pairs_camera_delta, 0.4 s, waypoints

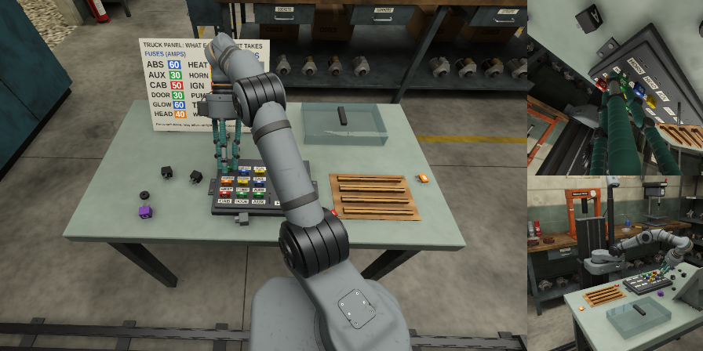R -107 -27 721, -2 95 31, 5 -31 95, 34. Base. Head 2 54. Camera 646, 0 -59 -81

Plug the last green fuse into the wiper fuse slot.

position x=+0 y=+0 z=+2 rotation rx=+0.1 ry=+0.0 rz=+0.0 grip=-9 | base forward=+0 left=+0 turn_left=+0.0 | head pan=-0.1 tilt=+0.0
